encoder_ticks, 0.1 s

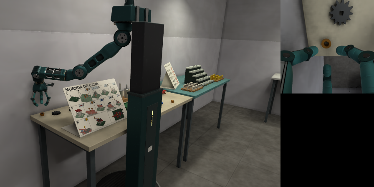R joints -41 44 51 -39 -84 -106, 536 309 92, 0 0 -100, -85 53 0, 43, tips 0 -30 152, 26 15 152, -26 15 152. Torso joints 720. Base. Camera -805 1038 576, 55 -79 -27, -81 -58 4
1579,2548,2634,1610,1096,838,43,0,-30,152,26,15,152,-26,15,152,720,0,0,2048

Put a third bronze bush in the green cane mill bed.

1576,2559,2550,1603,1153,886,43,0,-30,152,26,15,152,-26,15,152,720,0,0,2048
